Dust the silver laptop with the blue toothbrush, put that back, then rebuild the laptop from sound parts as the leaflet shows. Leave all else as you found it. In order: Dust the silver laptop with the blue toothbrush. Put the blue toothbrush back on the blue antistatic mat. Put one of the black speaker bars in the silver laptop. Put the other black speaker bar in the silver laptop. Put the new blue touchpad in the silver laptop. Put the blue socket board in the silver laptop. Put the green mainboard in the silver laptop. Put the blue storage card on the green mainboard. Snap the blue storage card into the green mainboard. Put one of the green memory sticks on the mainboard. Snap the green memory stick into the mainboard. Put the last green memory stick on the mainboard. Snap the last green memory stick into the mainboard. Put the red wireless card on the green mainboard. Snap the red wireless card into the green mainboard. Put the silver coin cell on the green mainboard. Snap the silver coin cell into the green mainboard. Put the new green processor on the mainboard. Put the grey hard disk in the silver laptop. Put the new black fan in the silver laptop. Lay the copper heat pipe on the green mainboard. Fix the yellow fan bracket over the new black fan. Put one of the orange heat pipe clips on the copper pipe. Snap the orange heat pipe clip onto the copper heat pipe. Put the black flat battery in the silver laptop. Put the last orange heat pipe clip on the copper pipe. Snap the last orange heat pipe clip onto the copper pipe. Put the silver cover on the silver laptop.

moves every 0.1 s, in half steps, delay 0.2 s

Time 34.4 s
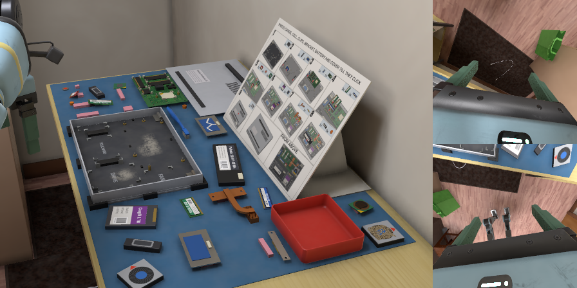C530 R414631475500600500566500424110e416599402 L344644541500600500434500575110e272609563

hold
B502501499
B509504495
B518508490
B527511485
B535515481
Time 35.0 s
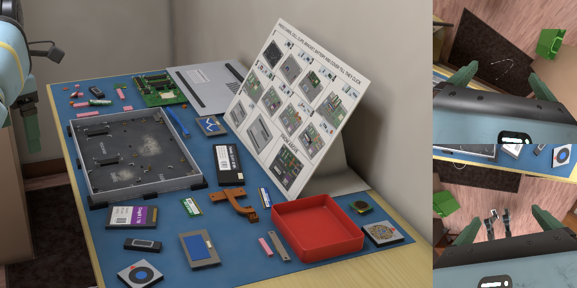C530 R416630476500600501564500424110e417599404 L347643544500600500435500576110e276609567

B542518477
B549520473
B555522469
B559524467
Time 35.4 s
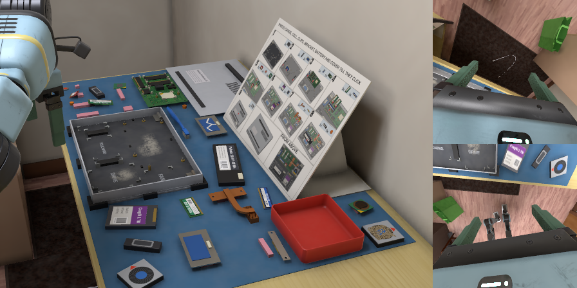C530 R426631483500600500560500420110e422599409 L360643554500600500440500580110e288609579

B562525465
B564526465
B565526464
B565526464
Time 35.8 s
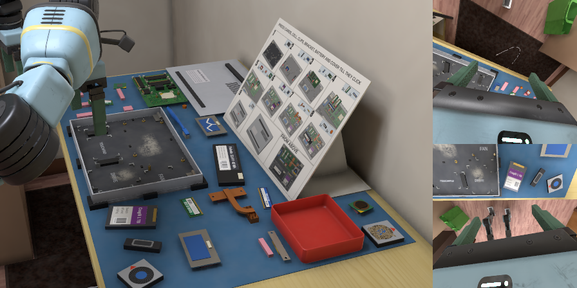C530 R446631495500600500551500414110e435599423 L389644573500600500449500586110e323609608

B563526465
B559524467
B554522470
B549520473
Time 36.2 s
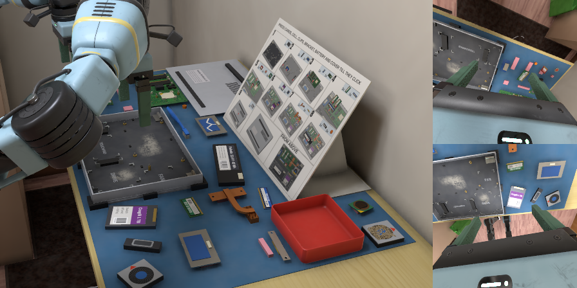C530 R466631504500600500541500409110e448599433 L418644588500600500458500591110e355609629

B543518476
B536515480
B527512485
B519508489
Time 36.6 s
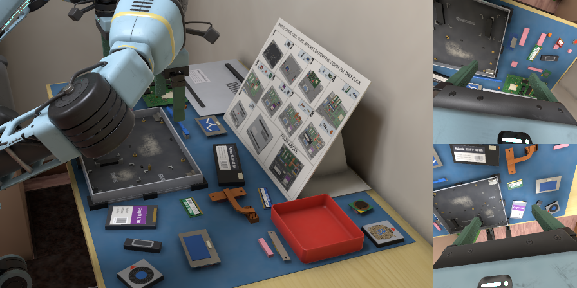C530 R481631509500600500535500406110e457599440 L439644596500600500465500594110e379609641

B510504494
hold
hold
hold
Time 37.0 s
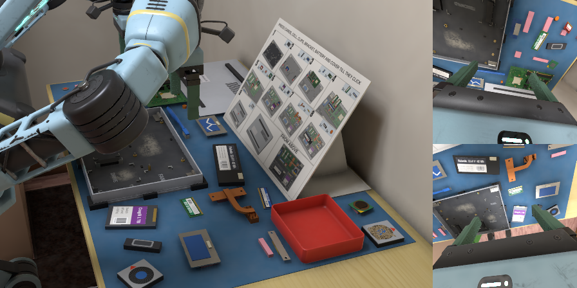C530 R485631510500600500533500405110e460599441 L445644598500600500467500594110e386609645

hold
hold
hold
hold
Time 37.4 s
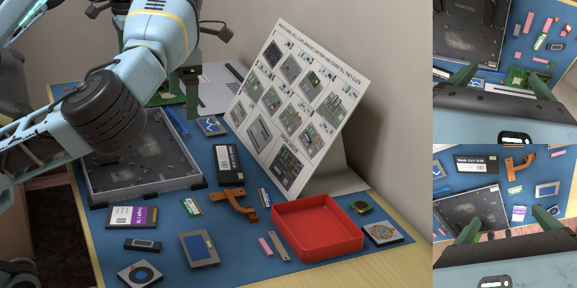C530 R485631510500600500533500406110e460599441 L444644598500600500467500594110e386609644

R500498500 L500498500
R500490500e513516505 L500490500e512518502
R498472500e523524509 L498474498e524526503
R500458500e523516515 L498460498e527520499
R500448500500500498500e515498517 L500448500e524506493
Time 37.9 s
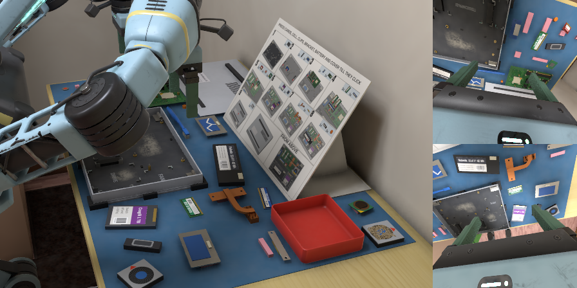C530 R485628510500600500533500406110e462602442 L444641597500600500467500594110e388612645

R500450500e505482513 L500448502e520496492
R500454498e497466505 L500454500e510478492
R500460500e493460503 L500460500e501466494
R500466500e495464503 L500466500e499466496
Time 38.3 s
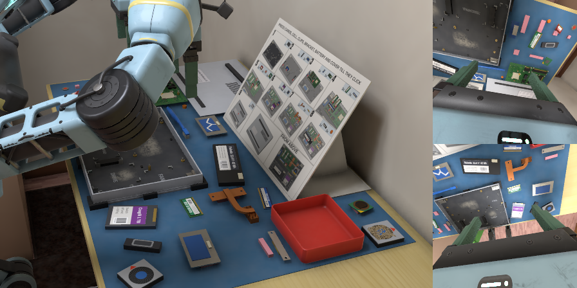C530 R485617510501600501533500406110e464598445 L444630598500600499467501594110e392610643

R500470502500500502500e496466501 L502470500e496466497
R502480500e498472498 L502482500e496472499
R502496500
R502502500 L500502500
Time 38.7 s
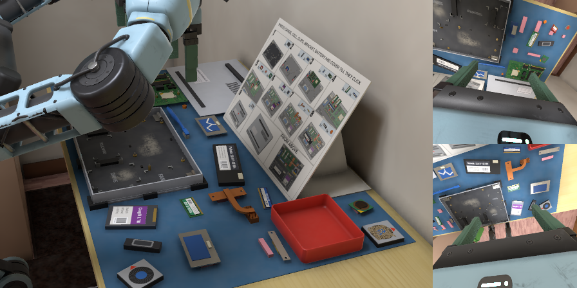C530 R485611510500600500533500406110e463591445 L444623598500600500467500594110e392603643

hold
hold
hold
R499506506500504500500 L492504507
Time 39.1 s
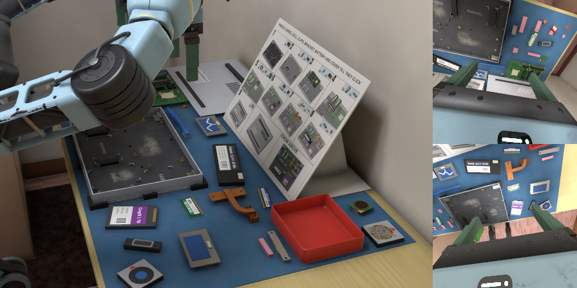C530 R485611510500600500533500406110e463591445 L444624598500600500467500594110e392603643

R499514516500512500491e497492505 L484512517500498500492e474496515
R497526532500522500500e494482511 L470526535500494500500e449492530
R497536544500530500485e496486520 L455536548500492500489e426490540
R496550558500540500500e503500533 L439548565500490500500e404498547
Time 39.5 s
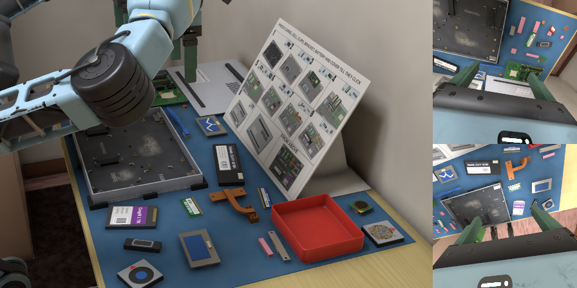C530 R485613512500600500527500404101e463590446 L442626600500600500466500594102e389603644

R496562569500546500489e509512547 L431558575500488500491e394518549
R495564573500550500500 L426560581500488500500e393536543
R497566575500552500490 L424562582500488500492e388546536
R495564573502550500500 L424562580500488500500e386542525
